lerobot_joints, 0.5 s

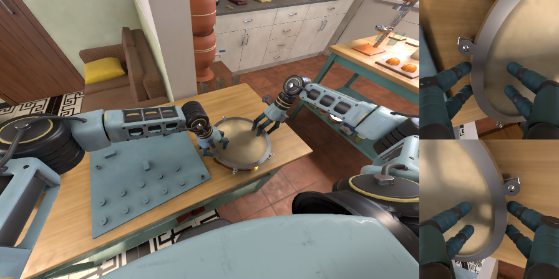R joints 43 76 -50 95 -81 82 -82, 434 -368 59, -5 34 -94, 9 -93 -34, 43, tips 18 -30 131, 19 30 131, -19 30 131, -19 -30 131. L joints 88 4 -103 88 -91 58 1, 410 -142 60, 3 -33 -94, 10 -94 33, 44, tips 18 30 131, 19 -30 131, -19 -30 131, -19 30 131. Torso joints 683. Base. Head -18 54. Camera 123 -25 552, 55 -17 -82, -30 -95 0
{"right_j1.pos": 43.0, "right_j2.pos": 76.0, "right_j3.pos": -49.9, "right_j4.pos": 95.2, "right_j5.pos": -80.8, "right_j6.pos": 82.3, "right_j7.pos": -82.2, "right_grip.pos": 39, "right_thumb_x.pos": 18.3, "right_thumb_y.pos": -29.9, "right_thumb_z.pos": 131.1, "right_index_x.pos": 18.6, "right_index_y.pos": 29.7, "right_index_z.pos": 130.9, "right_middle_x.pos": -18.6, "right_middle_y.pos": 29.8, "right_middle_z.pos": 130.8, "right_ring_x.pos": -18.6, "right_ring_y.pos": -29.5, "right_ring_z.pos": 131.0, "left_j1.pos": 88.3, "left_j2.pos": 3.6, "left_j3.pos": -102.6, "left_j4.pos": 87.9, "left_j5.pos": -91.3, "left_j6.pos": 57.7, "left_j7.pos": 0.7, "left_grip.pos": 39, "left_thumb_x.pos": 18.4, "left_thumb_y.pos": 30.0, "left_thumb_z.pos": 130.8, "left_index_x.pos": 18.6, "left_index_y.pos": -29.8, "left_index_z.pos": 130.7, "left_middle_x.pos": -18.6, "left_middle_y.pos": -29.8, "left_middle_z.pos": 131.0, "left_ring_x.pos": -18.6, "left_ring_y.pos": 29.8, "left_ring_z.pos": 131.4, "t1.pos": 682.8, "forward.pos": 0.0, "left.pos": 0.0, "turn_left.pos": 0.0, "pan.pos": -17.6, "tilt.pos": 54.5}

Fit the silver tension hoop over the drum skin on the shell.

{"right_j1.pos": 42.5, "right_j2.pos": 75.4, "right_j3.pos": -50.1, "right_j4.pos": 93.7, "right_j5.pos": -80.8, "right_j6.pos": 81.9, "right_j7.pos": -83.5, "right_grip.pos": 23, "right_thumb_x.pos": 18.3, "right_thumb_y.pos": -29.4, "right_thumb_z.pos": 130.5, "right_index_x.pos": 18.6, "right_index_y.pos": 21.4, "right_index_z.pos": 129.2, "right_middle_x.pos": -18.6, "right_middle_y.pos": 21.3, "right_middle_z.pos": 129.2, "right_ring_x.pos": -18.6, "right_ring_y.pos": -29.6, "right_ring_z.pos": 130.6, "left_j1.pos": 87.7, "left_j2.pos": 4.8, "left_j3.pos": -103.3, "left_j4.pos": 89.0, "left_j5.pos": -92.2, "left_j6.pos": 56.6, "left_j7.pos": 0.8, "left_grip.pos": 24, "left_thumb_x.pos": 18.4, "left_thumb_y.pos": 29.8, "left_thumb_z.pos": 130.9, "left_index_x.pos": 18.6, "left_index_y.pos": -22.6, "left_index_z.pos": 130.6, "left_middle_x.pos": -18.6, "left_middle_y.pos": -21.4, "left_middle_z.pos": 130.0, "left_ring_x.pos": -18.6, "left_ring_y.pos": 30.0, "left_ring_z.pos": 131.4, "t1.pos": 682.8, "forward.pos": 0.0, "left.pos": 0.0, "turn_left.pos": 0.0, "pan.pos": -17.6, "tilt.pos": 54.5}
